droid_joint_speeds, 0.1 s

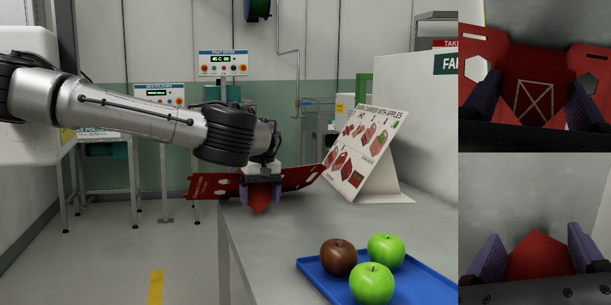R joints 76 18 -90 83 80 -83 -23, 553 -33 902, -2 4 -100, -100 2 2, 76. L joints 61 31 -64 94 73 -90 -34, 551 115 930, 0 -22 -98, 100 0 0, 78. Torso joints 342. Base. Camera 248 -993 1209, 22 96 -18, 97 -23 -2

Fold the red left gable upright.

[-0.04, -0.09, -0.06, -0.11, -0.08, -0.02, 0.01, 0.24, -0.18, -0.05, 0.18, -0.04, 0.16, 0.35, -0.14, 0.21, 0.001, 0.000, 0.000, 0.00]
